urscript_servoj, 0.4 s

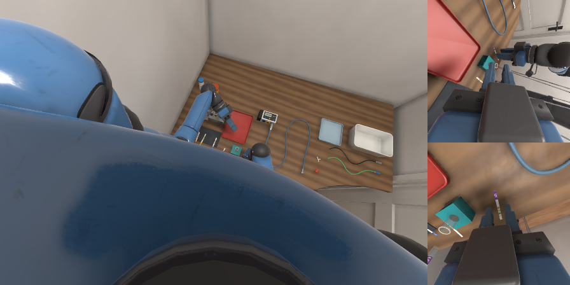R joints -30 -12 101 0 -88 42, 317 -78 31, 0 0 -100, -21 -98 0, 28. L joints 5 8 82 54 -109 -38, 418 72 145, -28 -79 -55, -55 -34 77, 18. Torso joints 800. Camera 77 23 897, 28 14 -95, 44 -90 0
servoj([-0.5268, -0.2166, 1.7542, -0.0002, -1.5378, 0.7407]) # right
rq_move(179) # right
servoj([0.0795, 0.1318, 1.4235, 0.9431, -1.9096, -0.6673]) # left
rq_move(206) # left
set_torso([0.800])

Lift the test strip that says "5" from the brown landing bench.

servoj([-0.5296, -0.2031, 1.6838, -0.0002, -1.4804, 0.7434]) # right
rq_move(190) # right
